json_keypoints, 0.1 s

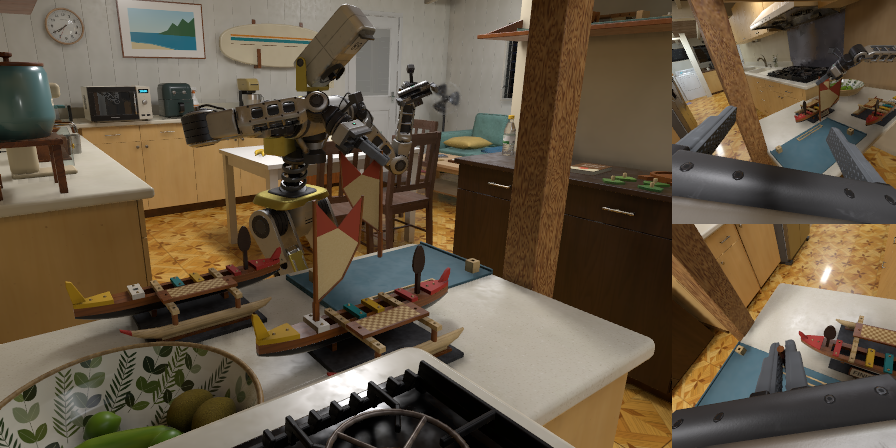R 487 -320 1087, 81 15 -57, 19 -98 1, 6. L 311 239 1211, 57 -82 -7, -77 -50 -38, 110. Base. Camera 1042 -1322 1276, -54 79 -29, 82 57 0
{"right": {"points": [389.8, -338.6, 1155.3, 484.7, -307.7, 1087.4, 489.6, -333.1, 1087.5]}, "left": {"points": [242.6, 337.0, 1219.4, 260.2, 205.8, 1186.2, 360.9, 271.2, 1236.0]}, "base": [0.0, 0.0, 0.000]}

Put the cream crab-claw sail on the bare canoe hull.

{"right": {"points": [366.9, -355.0, 1156.6, 465.7, -343.1, 1088.8, 466.2, -363.1, 1088.9]}, "left": {"points": [242.7, 336.9, 1219.4, 260.4, 205.7, 1186.1, 361.1, 271.0, 1236.0]}}
